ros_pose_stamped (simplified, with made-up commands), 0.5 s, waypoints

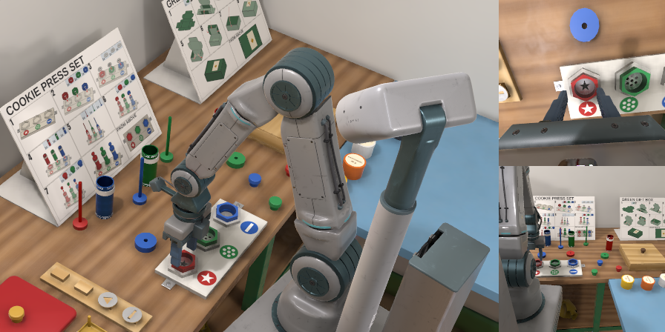R 366 43 61, 0 0 -100, 11 -99 0, 50. Base. Camera -344 1018 1367, 39 -65 -65, -78 -61 13
pose: {position: {x: 0.3660, y: 0.0432, z: 0.0610}, orientation: {x: -0.998, y: -0.056, z: 0.001, w: 0.001}}
gripper: {position: 0.0496}
base: {forward: 0.0000, left: 0.0000, turn_left: 0.000}

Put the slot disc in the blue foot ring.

pose: {position: {x: 0.3508, y: 0.1560, z: 0.1007}, orientation: {x: -0.998, y: -0.057, z: 0.001, w: 0.000}}
gripper: {position: 0.0656}
